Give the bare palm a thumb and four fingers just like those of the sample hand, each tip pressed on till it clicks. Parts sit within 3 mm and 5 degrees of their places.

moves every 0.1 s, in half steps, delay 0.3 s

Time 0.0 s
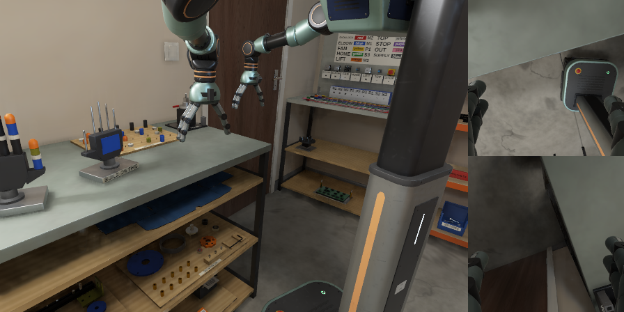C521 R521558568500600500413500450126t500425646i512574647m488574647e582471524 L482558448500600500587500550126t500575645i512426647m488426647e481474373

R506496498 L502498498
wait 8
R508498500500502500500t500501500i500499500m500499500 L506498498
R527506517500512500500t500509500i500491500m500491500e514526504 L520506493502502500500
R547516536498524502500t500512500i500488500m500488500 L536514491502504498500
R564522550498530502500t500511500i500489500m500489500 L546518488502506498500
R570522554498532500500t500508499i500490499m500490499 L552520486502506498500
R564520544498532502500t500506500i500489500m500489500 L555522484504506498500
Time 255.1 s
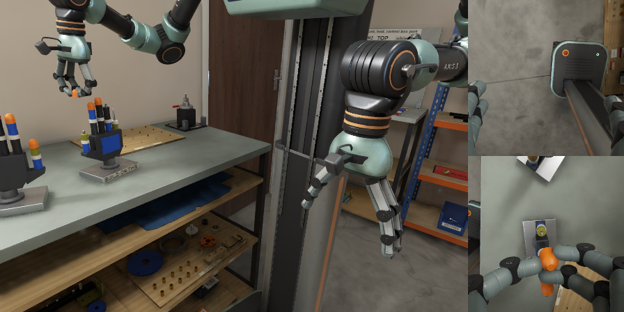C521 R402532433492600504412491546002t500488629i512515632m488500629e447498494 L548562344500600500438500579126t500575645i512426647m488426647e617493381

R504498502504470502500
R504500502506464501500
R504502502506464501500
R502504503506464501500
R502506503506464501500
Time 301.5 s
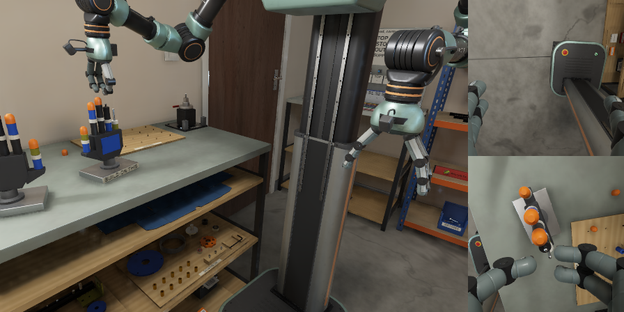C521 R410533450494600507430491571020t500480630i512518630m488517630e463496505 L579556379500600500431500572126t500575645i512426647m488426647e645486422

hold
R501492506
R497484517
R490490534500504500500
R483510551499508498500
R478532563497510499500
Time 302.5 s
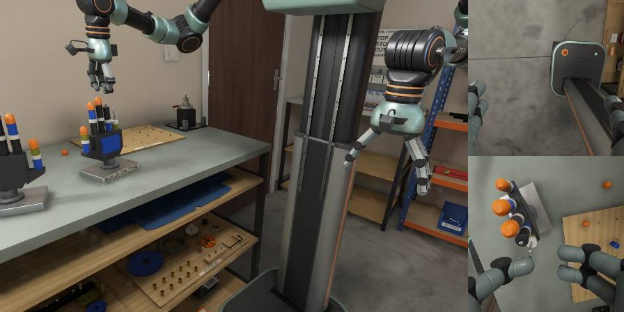C521 R406536462495600506434492575022t500480630i512519630m488518631e460486520 L579556379500600500431500572126t500575645i512426647m488426647e645486422

R463584547498510501500
R464584545500508500500
R465584542500508500500
R468582539498506501500
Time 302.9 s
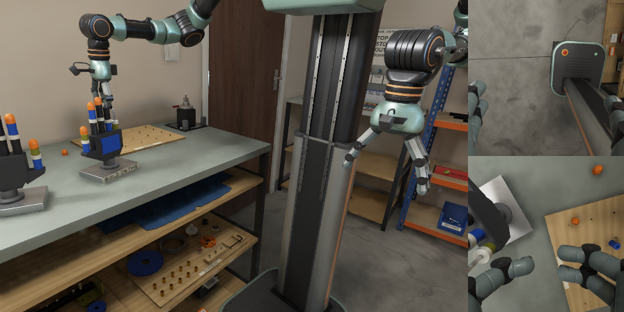C521 R399552475496600505441494580022t500480630i512519630m488519631e461486522 L579555379500600500431500572126t500575645i512426647m488426647e645486422

R471574535498506501500
R474560529
R479548521501502502500
R489530514
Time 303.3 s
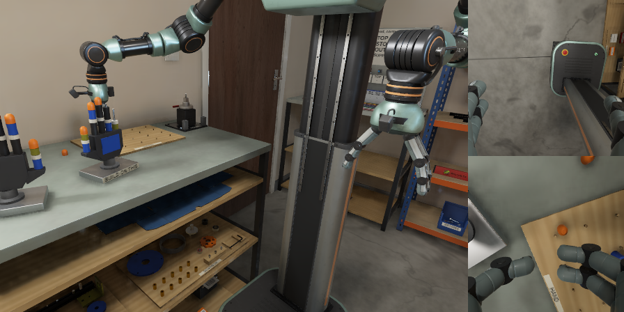C521 R392570484498600504445495583022t500480630i512519630m488519631e461491515 L579555379500600500431500572126t500575645i512426647m488426647e645486422

R496512506
hold
hold
hold
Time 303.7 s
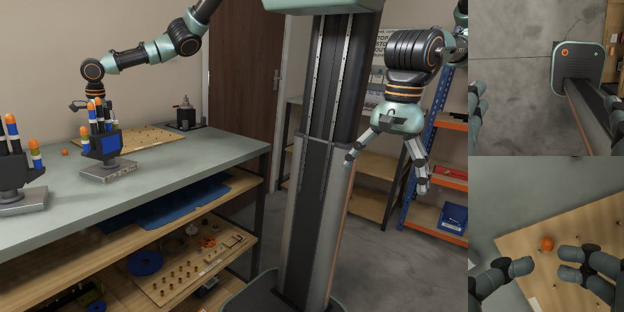C521 R388579488498600504446495584022t500480630i512519630m488519631e459492509 L579555379500600500431501572126t500575645i512426647m488426647e645486422

hold
R502518499
R502536499
R504542498
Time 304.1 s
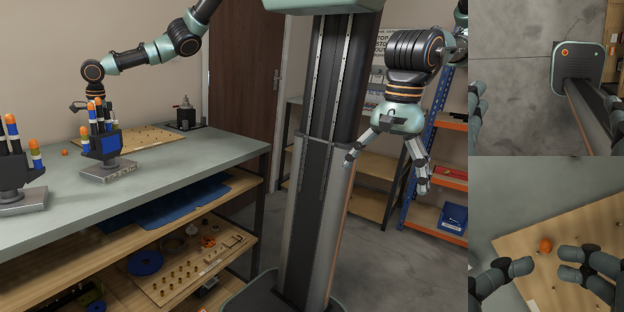C521 R388579488497600504446495584022t500480630i512519630m488519631e459493509 L579555379500600500431500572126t500575645i512426647m488426647e645486422

R502536499
R502526499
R502516499
hold
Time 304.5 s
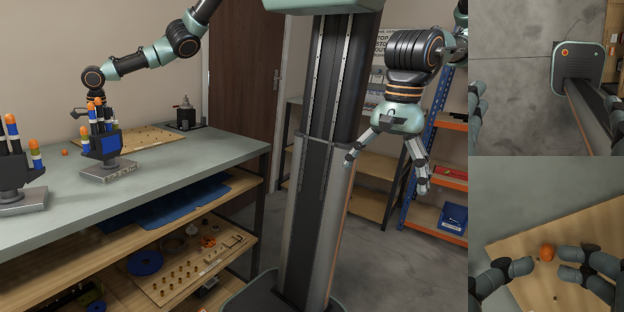C521 R388586488498600504446495584022t500480630i512519630m488519631e458494503 L579555379500600500431500572126t500575645i512426647m488426647e645486422

hold
hold
R503498501
Rt500505500i500496500m500496500
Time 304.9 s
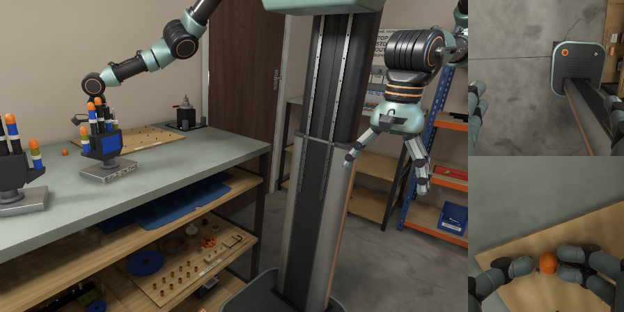C521 R388590488497600504446495584022t500480630i512519630m488519631e458494501 L579555379500600500431500572126t500575645i512426647m488426647e645486422

Rt500506500i500495500m500495500
Rm500495500
Rt500504500i500495500m500495500
Ri500495500m500495500
Rt500498499i500495500m500500499
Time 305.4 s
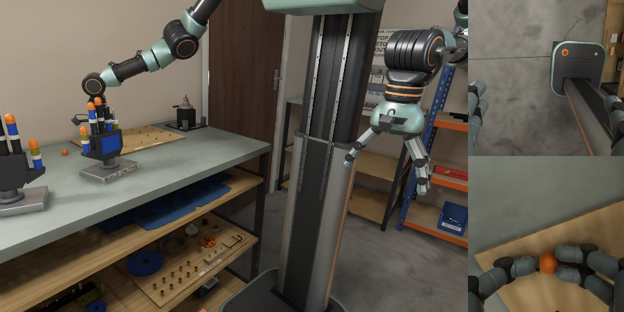C521 R388590488497600505446495584014t500484630i512516630m488515631e458494501 L579555379500600500431500572126t500575645i512426647m488426647e645486422

Rt500500498i500499499m500498498
Rt500504496i500498498m500496497
R502496499t500507497
R502478499t500506498
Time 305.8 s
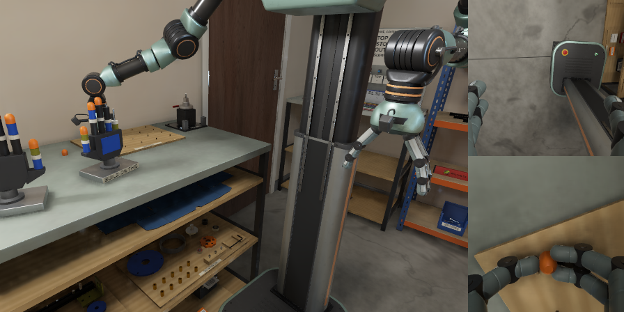C521 R388590488497600505446495584010t500484630i512511631m488513631e458494501 L579555379500600500431500572126t500575645i512426647m488426647e645486422

R504454498i500497498m500496498
R508432494i500496498m500494498
R518418487500496500500t500505497
R527404478501494502500t500506497i500495498m500493497
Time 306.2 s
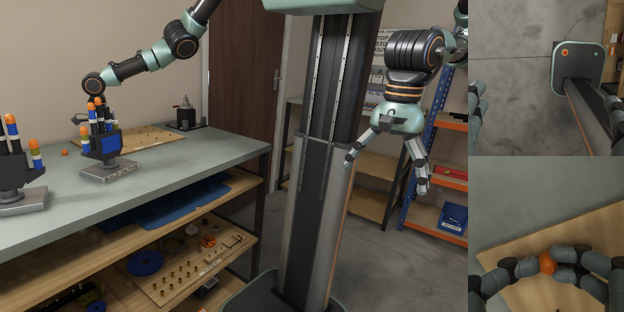C521 R388587488497600505446495584008t500486629i512512630m488512630e459494505 L579556379500600500431500572126t500575645i512426647m488426647e645486422

R537402470501492502500t500507497
R541400461500490500500t500507496m500493496
R544402458502488499500i500494497m500492496
R545404451502488499500
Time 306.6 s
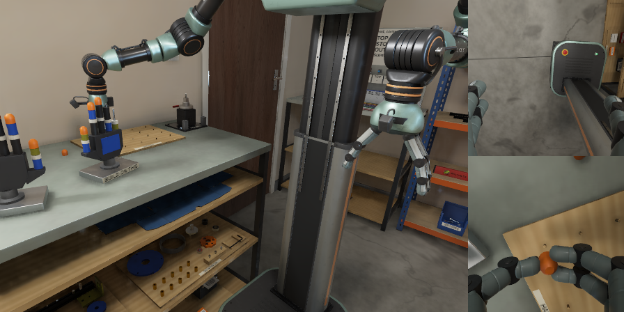C521 R391570484496600505444493582008t500486629i512511630m488512631e462489519 L579555379500600500431501572126t500575645i512426647m488426647e644486422

R546412444502488499500
R545418433500488500500
R542426427500490500500
R534442425502492499500
